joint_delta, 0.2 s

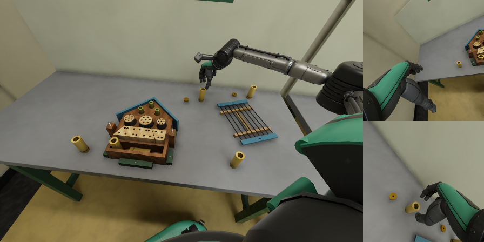R joints 80 69 -81 84 64 -52 37, 595 -441 110, 0 0 -100, 97 -24 0, 43, tips 15 18 124, 24 76 125, 6 76 125, -10 40 66, -22 39 59. L joints 108 85 -63 117 94 -91 24, 410 331 396, 0 0 -100, -99 16 0, 96, tips 15 12 123, 21 -106 124, 4 -106 125, -13 -107 122, -28 -104 102. Torso joints 273. Base. Head -28 43. Camera 114 -39 506, 58 -34 -74, -46 -88 4

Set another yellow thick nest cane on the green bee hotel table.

R490496498499491510513496t500504500i500498500m500498500r500500499l501500500 B500500500
